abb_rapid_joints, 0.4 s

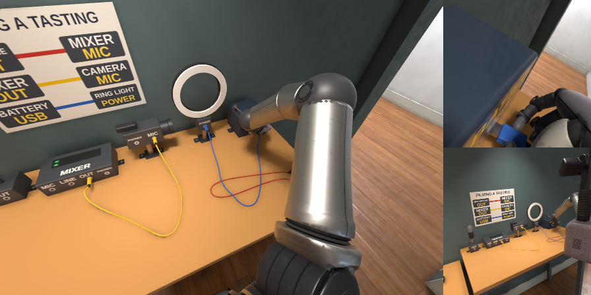R joints 141 46 -12 89 78 42 -30, 477 -548 29, 40 -11 -91, -26 -96 0, 6, tips 14 25 91, 17 50 92, 6 38 53, -9 36 46. Torso joints 715. Base. Head -40 46. Camera 112 -54 550, 53 -45 -72, -64 -77 0
MoveAbsJ [141.1,45.8,-12.1,88.7,78.3,42.4,-30.1], vmax, fine, tool0;
g_MoveTo 6.0;
Set_thumb [13.9,25.4,90.5];
Set_index [16.7,50.4,91.7];
Set_middle [5.6,37.8,52.6];
Set_ring [-8.7,36.5,45.8];
Set_torso [715.3];
Set_base [0.0,0.0,0.0];
Set_head [-40.0,45.7];

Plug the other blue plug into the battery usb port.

MoveAbsJ [140.2,45.6,-11.1,87.7,78.9,42.4,-30.6], vmax, fine, tool0;
g_MoveTo 0.0;
Set_thumb [17.3,41.0,82.9];
Set_index [18.7,35.4,81.7];
Set_middle [5.6,37.8,52.7];
Set_ring [-8.7,36.5,46.8];
Set_base [0.1,-0.1,0.0];
